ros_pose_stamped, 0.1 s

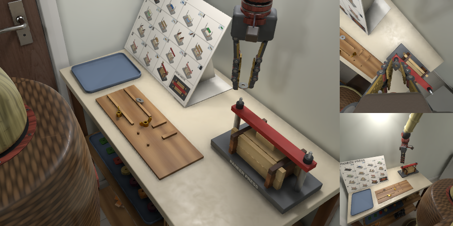R 609 74 213, 0 0 -100, 82 -58 0, 23. Camera 140 -510 732, 32 69 -66, 91 -42 0
pose: {position: {x: 0.6087, y: 0.0737, z: 0.2125}, orientation: {x: 0.888, y: 0.459, z: 0.000, w: 0.001}}
gripper: {position: 0.0233}

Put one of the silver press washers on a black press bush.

pose: {position: {x: 0.6097, y: 0.0737, z: 0.1880}, orientation: {x: 0.888, y: 0.459, z: 0.001, w: 0.002}}
gripper: {position: 0.0186}
